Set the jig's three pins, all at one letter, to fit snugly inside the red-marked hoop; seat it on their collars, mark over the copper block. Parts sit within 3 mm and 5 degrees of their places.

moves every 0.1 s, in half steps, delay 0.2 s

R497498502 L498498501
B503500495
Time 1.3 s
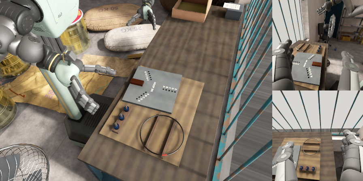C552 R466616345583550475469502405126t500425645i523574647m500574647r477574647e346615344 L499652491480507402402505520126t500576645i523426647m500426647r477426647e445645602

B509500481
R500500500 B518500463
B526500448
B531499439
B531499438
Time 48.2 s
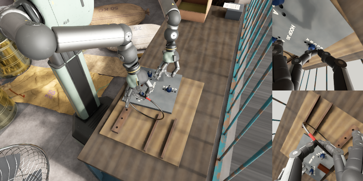C552 R499677381525595479405520476000t500492645i523590638m500507646r477590638e428576357 L539707441503591459596509526000t500508644i523409638m500494646r477409638e522616540

R504464498504508496500t500503499i500496502m500494498
R511470491505510494500i500500501m500495498r500500501
R525480485507514493500i500502499m500494497r500502499
R538490478508516491500t500504498m500493497r500501499
R551494469508520491500t500505498i500499500m500493497r500499500
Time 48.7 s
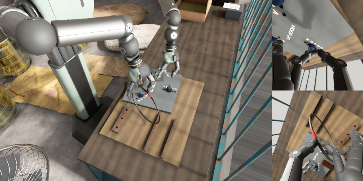C552 R501670383526594480404523482000t500493645i523586641m500506647r477586641e428573357 L539707441503591459596509526000t500508644i523409638m500494646r477409638e522616540

R564496461510522490500i500497502m500492497r500497502
R575498458511522488500t500504498i500495503m500493497r500495503
R578498455510522487500i500494503r500494503e526520519
R579496454510524487500t500504498i500495503m500494497r500494503
R577494457510522487500i500496502
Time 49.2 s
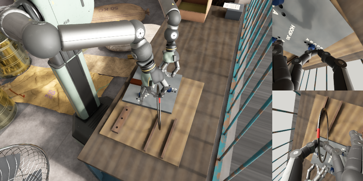C552 R518669374531594483405531502000t500495644i523585642m500502645r477585642e431578359 L539707441503591459596509526000t500508644i523409638m500494646r477409638e522616540

R570496461511520488500
R556496467510518490500i500498501m500493497r500498501
R542498473507516490500
R528498482504512493500
R515500490503508494500i500499500
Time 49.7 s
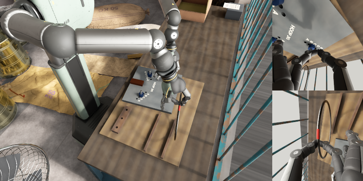C552 R537669364536592485411539522000t500496643i523579645m500503645r477579645e439584366 L539707441503591459596509526000t500508644i523409638m500494646r477409638e522616540

R505506494501504496500
R500518497
R496528499
R494530500
R489522500
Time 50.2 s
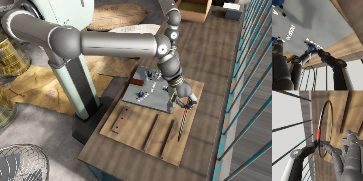C552 R543671360540591485415542531000t500496643i523577645m500503646r477578645e442588368 L539707441503591458596509526000t500508644i523409638m500494646r477409638e522616540

R479512499
R465508497500498503500
R453506494499496507500
R443508493498492511500
R433512492498488514500
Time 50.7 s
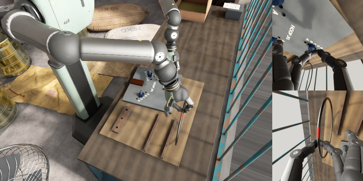C552 R539677360539591485414542530000t500495644i523577645m500505647r477578645e439590365 L539707441503591458596509526000t500508644i523409638m500494646r477409638e522616540

R426518491498486517500
R423524491498484520500
R422532492498482523500t500503499m500493496
R423540494498482523500t500501499i500505498m500494497r500505498
R429546494498482523500i500509496m500494497r500508496e497504497
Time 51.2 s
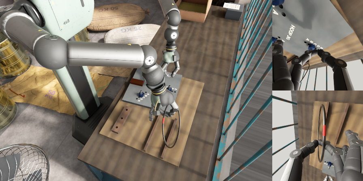C552 R522682358528595486406530519000t500494644i523577645m500507647r477578645e432588358 L539707441503591458596509526000t500508644i523409638m500494646r477409638e522616540

R433552492496482524500i500510495r500509495
R442552495496482524500i500507496m500494497r500507496
R449554496496482521500i500505497r500505497
R459550497498484517500r500504498
R467542497499488516500m500495498
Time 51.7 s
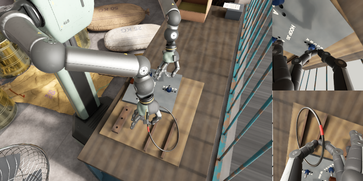C552 R503695356508599487400509502000t500493644i523587641m500507647r477587641e431590356 L539707441503591459596509526000t500508644i523409638m500494646r477409638e522616540

R474532498499490513500i500501499
R484522499499494507500t500501500i500501499
R490512499499498504500r500500499
hold
Rt500501499
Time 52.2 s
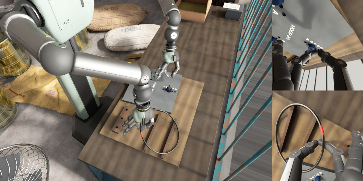C552 R495706355497599486401496490000t500493644i523590639m500507647r477591639e434595359 L539707441503591459596509526000t500508644i523409638m500494646r477409638e522616540

Rr500501500
hold
R497498500
hold
R497498497
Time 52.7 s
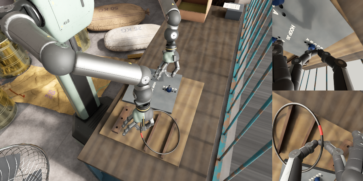C552 R495706355496599486401495490000t500493644i523590638m500507647r477592638e435595359 L539707441503591459596509526000t500508644i523409638m500494646r477409638e522616540

hold
R496500499
hold
hold
hold
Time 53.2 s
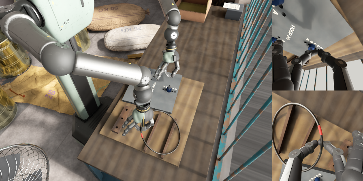C552 R495707355496599486401495490000t500493644i523590638m500507647r477591638e434595359 L539707441503591459596509526000t500508644i523409638m500494646r477409638e522616540

R492510500499500504500
R486526500499500507500
R483538503500500508500
R482542502499500510500
R482540502497500509500
R484536502499500507500m500496498
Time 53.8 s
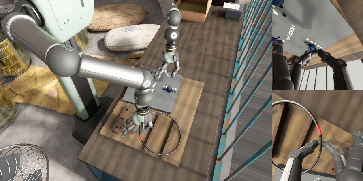C552 R492713355491599485401489490000t500493644i523590638m500507647r477591638e437599361 L539707441503591459596509526000t500508644i523409638m500494646r477409638e522616540

R489530500t500503499i500499501m500495497
R489528500t500502500m500496499
R490524499500500500500m500497499
R492518500t500502500i500501500
R494508500
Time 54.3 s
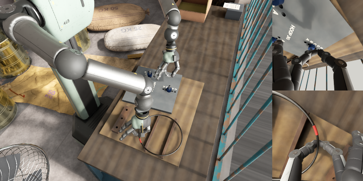C552 R489722356486598485402485490000t500493644i523590639m500503645r477591638e439606365 L539707441503591458596509526000t500508644i523409638m500494646r477409638e522616540

Rm500498499
Rt500503500i500502498
Ri500503498
R497500500t500502499i500502498
Rt500500499i500500501m500499500 L497496500t500501500i500497498m500499500r500497498
Rt500499500i500498502m500499500 Lt500509501i500492494m500491501r500492494
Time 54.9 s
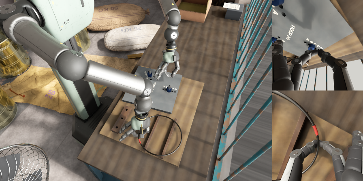C552 R489724356486598485402485490000t500494644i523592637m500503646r477591638e439608365 L539707441503591458596509526000t500508644i523409638m500494646r477409638e522616540

Rt500498500m500500499 Lt500513501i500489492m500486501r500489492
Rm500500499 L497496497t500512501i500491493r500491493
Rt500498500m500501499 L495496487500496500500t500508500m500492500
Rt500495500m500503499 L494496475500492500500
R497496500t500490501i500503498m500507500r500504497 L492494459500488500500
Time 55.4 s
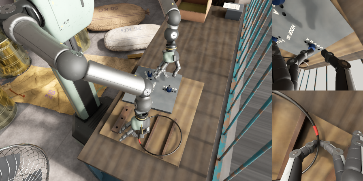C552 R489724356486598485402485490000t500493644i523592638m500506646r477591638e439608365 L539706440503591458596509526020t500520645i523399630m500481647r477399630e522616540

R497494500t500484501i500507495m500510500r500507494 L488490445501484499500
R497484500t500483501m500512501r500509493 L485488437501480499500t500501500
R497474500t500489501i500507494r500508494 L487488432499476499500
R496460499t500496500i500506494 L487490432499474499500
R496454499i500504497r500502498 L485494434500472500500
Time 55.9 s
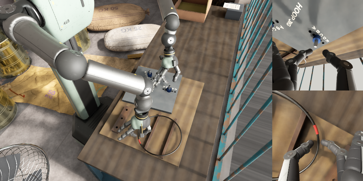C552 R489722356486598485402485490021t500479645i523596635m500518646r477598633e439607365 L537705427509591460591509540025t500522645i523398629m500479647r477398629e524618529

R500462494500494500500t500501500i500504496r500501499 L485496437500472500500
R502476489500486497500 L487500438500472500500e495506424
R508488477501474493500i500503497 L488502442501472499500
R512496467503464491500 L488502445500470497500
R513500463503458491500e482504481 L487504444499470499500
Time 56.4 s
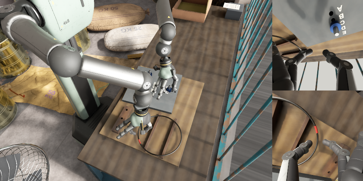C552 R490714354489598484402486483026t500477645i523601630m500521647r477602629e437600362 L534704409519591463578509562026t500523645i523398629m500479647r477398629e524621511

R516500463502456489500e472512474 L488506445500472500500
R516502463502456489500e477508478 L488508445500474500500
R516502460502456489500e475510480 L487510444499476499500
R517500461502454489500e473516480 L488514445500482497500
R516500463502454489500 L489516448501486499500
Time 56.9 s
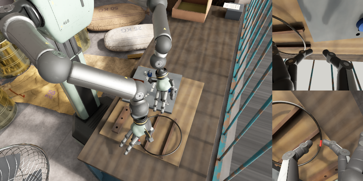C552 R495714344504599485416496446026t500477645i523602629m500521647r477602629e431600355 L532706394528591469559509581026t500523645i523398629m500479647r477398629e519624491

R516500463501458490500 L491516451500492500500
R513500466501462490500e486520489 L492520456500496500500
R512498476501470490500e486522489 L495516468499498499500
R507498484500478494500 L495510476
R504496496500488497500 L497504489
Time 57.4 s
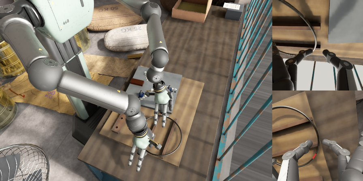C552 R500715334517598492441503420026t500477645i523602629m500521647r477602629e425602350 L530711381531591473551508586026t500523645i523398629m500479647r477398629e510626474

hold
hold
hold
R499498501
hold
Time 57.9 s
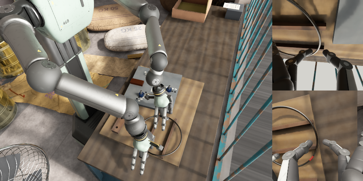C552 R501715332520598494449505414026t500477645i523602629m500521647r477602629e423603349 L529713378531591472551509586026t500523645i523398629m500479647r477398629e507627470

L499498504
L500498506
hold
hold
hold
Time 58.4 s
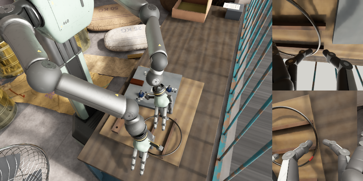C552 R501715332520598494449505414026t500477645i523602629m500521647r477602629e423603349 L529713378531591472551509586026t500523645i523398629m500479647r477398629e508627471

R499512507t500503500m500496500 L500514506t500496500m500503500
R500524508t500505500m500495500 L500528508t500495500m500505500
R500528508m500495500 L499532507t500495500
R500520506t500505500m500495500 L500524503t500495500m500505500
R497514503t500505500m500495500 L499516504t500495500m500505500
Rt500505500m500495500 L499506504t500495500m500505500
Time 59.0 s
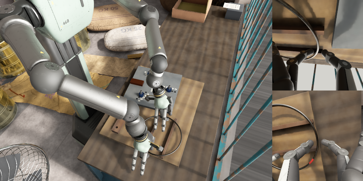C552 R501720333520598494449505414019t500481645i523602629m500517647r477602629e424606351 L530718379531591472550509586018t500519645i523398629m500483647r477398629e507629471

R497500503t500505500m500495500 Lt500495500m500505500
Rt500505500m500495500 Lt500495500m500505500
Rt500505500m500494500 Lt500495500m500505500
Rt500500501m500494500 Lt500495500m500501500
Rt500502499i500500501m500495498r500499501 Lt500498499m500504498
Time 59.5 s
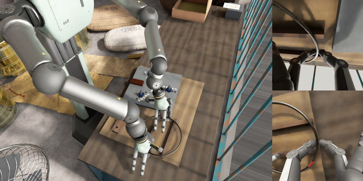C552 R501722333520598494449505414005t500487645i523602629m500510647r477602629e425608351 L530721379531591472551509586005t500512645i523398629m500489647r477398629e506630471

Rt500505497i500496504m500491495r500496503 Lt500496498i500502502m500509496r500502502
Rt500507496i500494505m500490494r500494505 Lt500494497i500506505m500512495r500506505
Rt500508497i500492506m500489495r500494505 Li500507506r500507506
Ri500493505m500490496r500494505 Li500507505r500507505
Ri500493505r500494505 Li500506505r500506505
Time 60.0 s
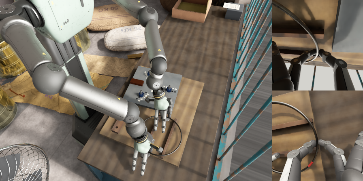C552 R501722333520598494449505414002t500488645i523600632m500508647r477599632e425608351 L530721379531591472551509586002t500511645i523399631m500491647r477399631e506630471

Ri500493504r500493505 Li500507505r500507505
Ri500493504m500489495r500493504 Li500507504r500507504
Ri500493504r500496503
Ri500493504r500495503 Li500505503r500505503
R499496504 Li500507504r500507504
